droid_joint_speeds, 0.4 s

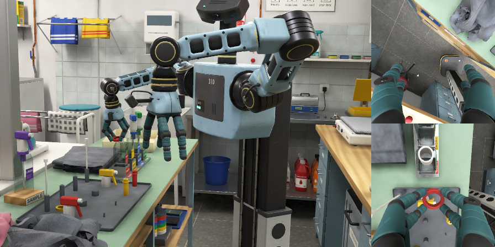R joints 72 114 -86 110 -94 85 32, 246 -569 205, -17 -11 -98, -82 57 8, 24, tips 19 -19 131, 19 21 131, -19 21 131, -19 -20 131. L joints -14 126 14 105 -56 80 -69, 429 368 362, 0 0 -100, 0 -100 0, 112, tips 19 66 131, 19 -66 131, -19 -66 131, -19 66 131. Torso joints 838. Base. Camera 848 1353 599, -43 -89 -16, -90 43 2

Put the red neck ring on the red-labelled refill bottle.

[-0.06, 0.03, 0.06, -0.39, 0.01, 0.02, -0.41, 0.92, 0.000, 0.000, 0.000, 0.000, 0.000, 0.000, 0.000, 0.000, 0.000, 0.000, 0.000, 0.000, 0.00, 0.00, 0.00, 0.00, 0.00, 0.00, 0.00, 0.00, 0.000, 0.000, 0.000, 0.000, 0.000, 0.000, 0.000, 0.000, 0.000, 0.000, 0.000, 0.000, 0.000, 0.000, 0.000, 0.000]
